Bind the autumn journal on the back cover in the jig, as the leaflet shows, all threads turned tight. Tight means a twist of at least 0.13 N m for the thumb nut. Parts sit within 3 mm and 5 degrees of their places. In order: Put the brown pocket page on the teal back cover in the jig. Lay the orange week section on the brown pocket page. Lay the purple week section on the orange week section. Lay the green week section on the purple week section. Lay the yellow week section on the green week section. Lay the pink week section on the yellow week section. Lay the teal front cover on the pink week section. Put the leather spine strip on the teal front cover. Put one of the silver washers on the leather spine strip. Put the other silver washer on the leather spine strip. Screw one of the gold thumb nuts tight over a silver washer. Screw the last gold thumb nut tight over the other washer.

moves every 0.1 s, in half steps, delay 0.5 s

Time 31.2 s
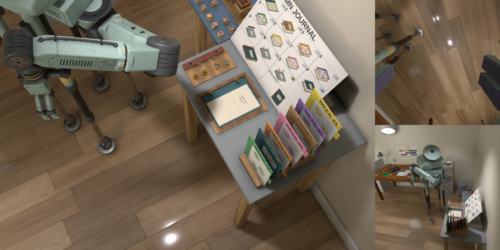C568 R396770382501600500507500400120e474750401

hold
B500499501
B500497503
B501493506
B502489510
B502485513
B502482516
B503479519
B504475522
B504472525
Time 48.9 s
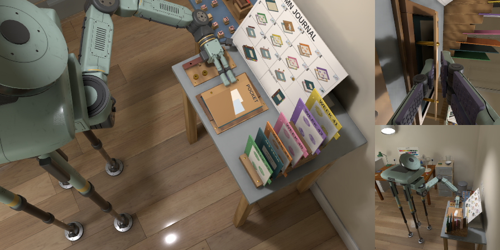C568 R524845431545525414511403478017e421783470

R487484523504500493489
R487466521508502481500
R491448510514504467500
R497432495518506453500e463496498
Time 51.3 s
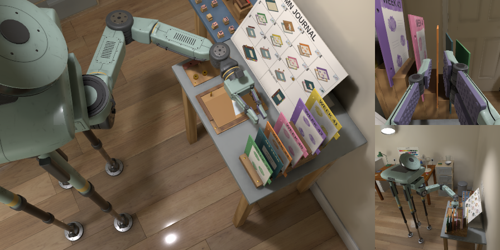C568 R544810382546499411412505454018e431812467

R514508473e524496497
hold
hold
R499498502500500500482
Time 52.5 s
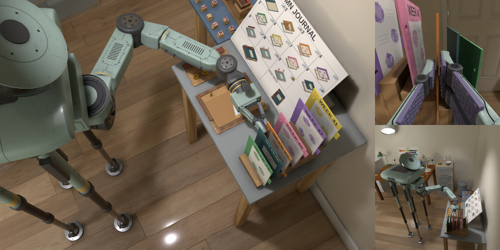C568 R550815373546500411411505455002e439814465

hold
R495482511
R486464525
R472464552
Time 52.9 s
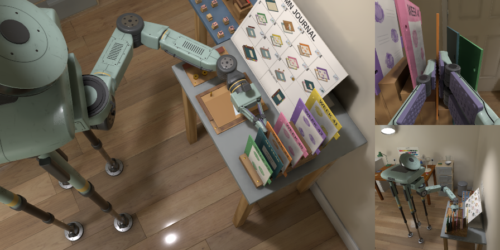C568 R550815373546500411411505455002e439814465

R461476576
R452490592e426494510
R448498599e423494507
R447502601499500502500e429496502
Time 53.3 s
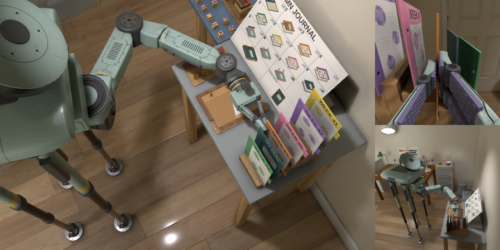C568 R548811375546500411411505454002e437812466

R450504600496500507500e434496499
R461516582487496530500e448476501
R473532565480494553500e463458504
R482538549475492564500e474446505
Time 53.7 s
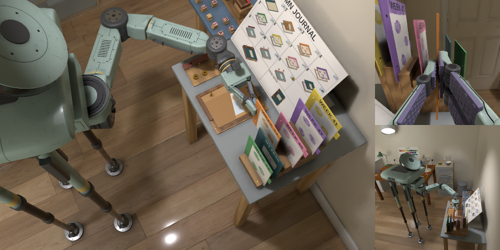C568 R539808393546500411411505454002e423809468

R485538544475492565500e484440504
R486538540475492565500e491440504
R486540540474492567500e499440504
R489540538474492567500e508442502
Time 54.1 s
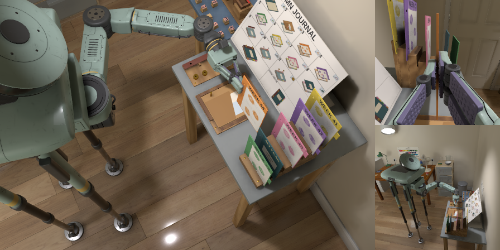C568 R531812411548503412414483452002e411805469

R488540540476492568500e515438500
R489544538476492566500
R489548532478492562500
R492556527479492556500
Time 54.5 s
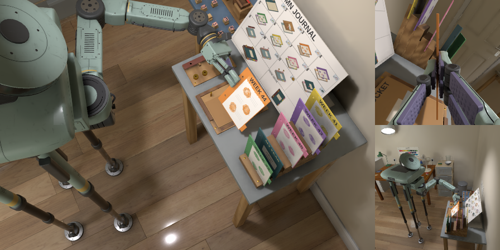C568 R528820420550511414436437455002e409793469

R494562521480492553500
R496558515483494543500e537492501
R499546512489496532500e531498501
R500526506495498517500e516502501
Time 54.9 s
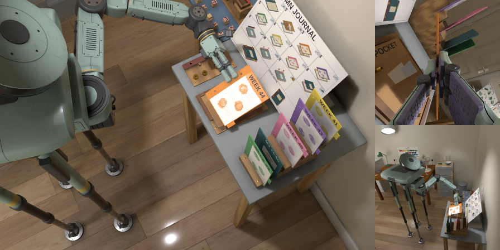C568 R525829428548520415477409466002e413783469

Re508500500
hold
R501500498500500500500
hold
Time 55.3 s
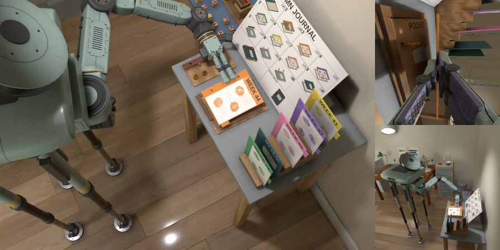C568 R524841432545524414508403477002e420781469

hold
R498506499
R499510498
R498512499
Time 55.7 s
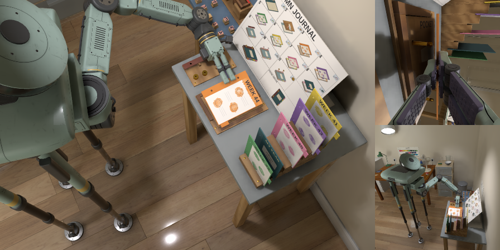C568 R524842432544525414512403478002e420781469

R500510500
R501508498
R502504494
hold
hold
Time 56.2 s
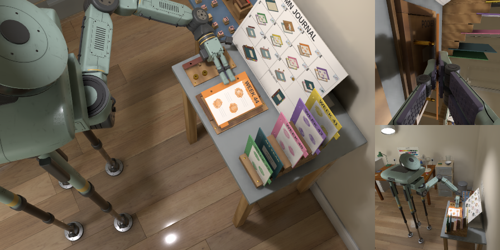C568 R524843431544525414511403478002e420782470

hold
R501500498500500500523
hold
hold
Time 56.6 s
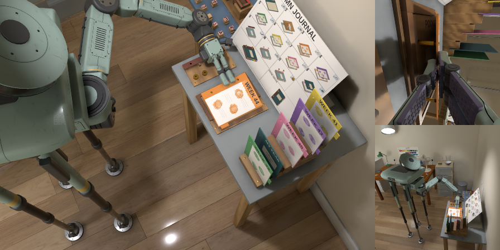C568 R524845431544524414511403479002e421783470

hold
hold
hold
R498498508
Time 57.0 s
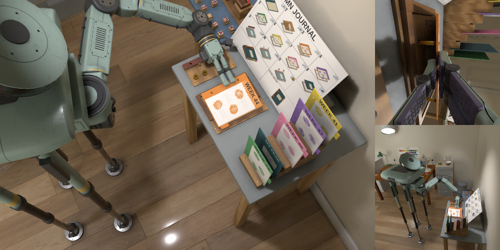C568 R524845431544524414511403479008e421783470

R489494522
R490482528505502491489
R497462526509504478500
R511438518516506461500
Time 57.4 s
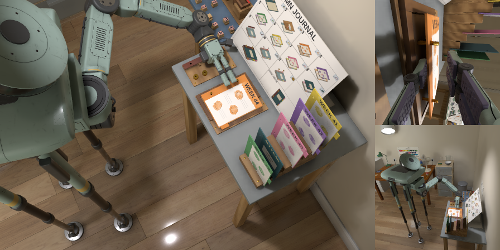C568 R524845431544524414511403479029e421783470

R526422505520506445500e484498499
R541418481522508438500e494506500
R555426456522508440500
R565434434522508440500
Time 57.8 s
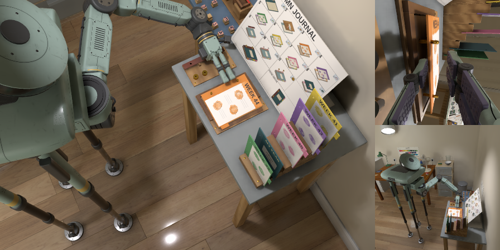C568 R523842435545524414507403477026e418783470

R567440428521506442500
R569440422521506442500
R570440425521506442500e552534499
R569440422521506442500e560530495
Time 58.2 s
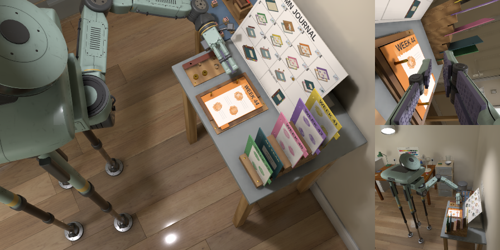C568 R529826434549518415469412463018e417784470

R568442424521506444500
R568442424521506444500
R568444426521506444500
R558450436518506451500
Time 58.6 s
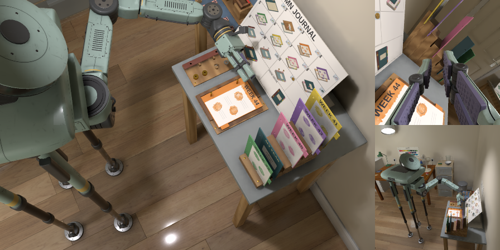C568 R543813418550511414434440454018e425791470

R544464450513504464500
R528478469507502477500
R512490487503500488500
hold
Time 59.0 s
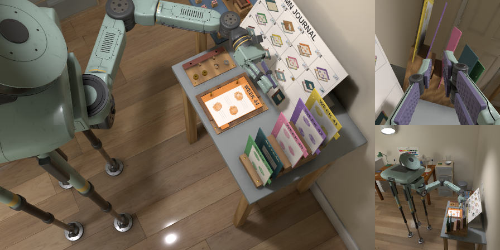C568 R558801402548504412415480452018e441798467

hold
hold
R511516482e514502496
R521526464e526508491
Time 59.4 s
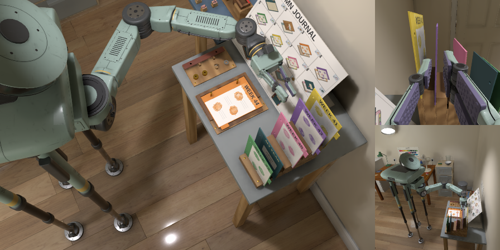C568 R566794393546500411411504454018e449800465

R526526453e533512487
R522514461e526506489
R514506475
R505502491499500502500
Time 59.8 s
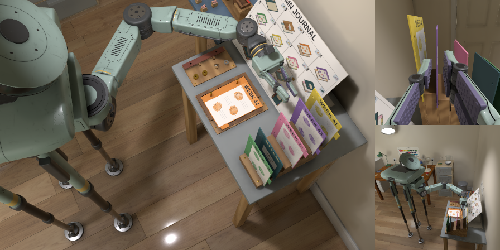C568 R566794393546500411411505454018e450800464

hold
R499500502500500500482
hold
hold
